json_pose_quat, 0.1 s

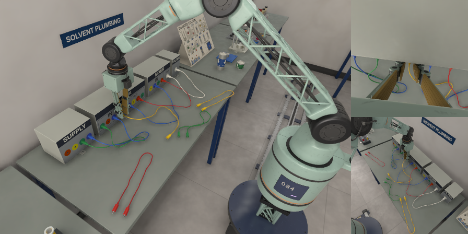R 303 -864 893, 0 0 -100, -100 0 0, 29. Camera 959 -192 1651, -67 -37 -65, -52 85 5
{"arm": {"position": [0.303, -0.864, 0.893], "rotation": [0.001, 0.707, -0.707, 0.002], "gripper": 0.029}}

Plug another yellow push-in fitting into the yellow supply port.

{"arm": {"position": [0.302, -0.841, 0.906], "rotation": [0.001, 0.713, -0.701, 0.002]}}
